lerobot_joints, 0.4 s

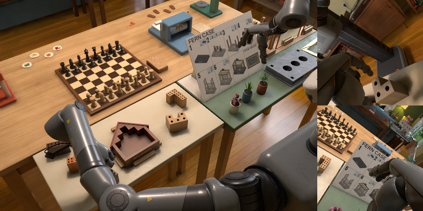R joints 83 91 -41 114 -89 93 -130, 462 -198 1138, 1 0 -100, 100 -8 1, 96, tips 17 -13 122, 29 106 123, 6 107 125, -18 107 121. L joints 52 79 -45 77 125 -116 -141, 489 423 886, 9 -26 -96, 90 44 -4, 48, tips 17 -2 123, 28 -90 125, 6 -44 75, -13 -40 67. Torso joints 545. Base. Camera -105 571 1761, 60 -38 -71, -55 -84 -1
{"right_j1.pos": 83.5, "right_j2.pos": 91.1, "right_j3.pos": -40.9, "right_j4.pos": 114.4, "right_j5.pos": -89.1, "right_j6.pos": 93.5, "right_j7.pos": -129.7, "right_grip.pos": 100, "right_thumb_x.pos": 16.9, "right_thumb_y.pos": -12.7, "right_thumb_z.pos": 121.9, "right_index_x.pos": 29.1, "right_index_y.pos": 106.0, "right_index_z.pos": 123.5, "right_middle_x.pos": 5.6, "right_middle_y.pos": 107.0, "right_middle_z.pos": 124.6, "right_ring_x.pos": -18.0, "right_ring_y.pos": 106.8, "right_ring_z.pos": 121.1, "left_j1.pos": 51.8, "left_j2.pos": 78.9, "left_j3.pos": -45.1, "left_j4.pos": 76.7, "left_j5.pos": 124.8, "left_j6.pos": -115.8, "left_j7.pos": -140.7, "left_grip.pos": 50, "left_thumb_x.pos": 16.9, "left_thumb_y.pos": -2.1, "left_thumb_z.pos": 123.3, "left_index_x.pos": 27.5, "left_index_y.pos": -90.2, "left_index_z.pos": 125.1, "left_middle_x.pos": 5.6, "left_middle_y.pos": -43.7, "left_middle_z.pos": 75.3, "left_ring_x.pos": -13.1, "left_ring_y.pos": -40.1, "left_ring_z.pos": 67.1, "t1.pos": 545.2, "forward.pos": 0.0, "left.pos": 0.0, "turn_left.pos": 0.0}

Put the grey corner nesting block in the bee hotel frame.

{"right_j1.pos": 83.5, "right_j2.pos": 91.0, "right_j3.pos": -40.9, "right_j4.pos": 114.4, "right_j5.pos": -89.2, "right_j6.pos": 93.5, "right_j7.pos": -129.7, "right_grip.pos": 100, "right_thumb_x.pos": 16.8, "right_thumb_y.pos": -12.7, "right_thumb_z.pos": 121.9, "right_index_x.pos": 29.1, "right_index_y.pos": 105.9, "right_index_z.pos": 123.5, "right_middle_x.pos": 5.6, "right_middle_y.pos": 107.0, "right_middle_z.pos": 124.6, "right_ring_x.pos": -18.0, "right_ring_y.pos": 106.8, "right_ring_z.pos": 121.1, "left_j1.pos": 51.7, "left_j2.pos": 81.6, "left_j3.pos": -47.2, "left_j4.pos": 81.9, "left_j5.pos": 127.6, "left_j6.pos": -112.7, "left_j7.pos": -139.3, "left_grip.pos": 51, "left_thumb_x.pos": 17.0, "left_thumb_y.pos": -2.1, "left_thumb_z.pos": 123.3, "left_index_x.pos": 27.6, "left_index_y.pos": -89.6, "left_index_z.pos": 125.0, "left_middle_x.pos": 5.6, "left_middle_y.pos": -43.9, "left_middle_z.pos": 75.7, "left_ring_x.pos": -13.1, "left_ring_y.pos": -40.1, "left_ring_z.pos": 67.2, "t1.pos": 545.1, "forward.pos": -0.1, "left.pos": 0.0, "turn_left.pos": 0.0}
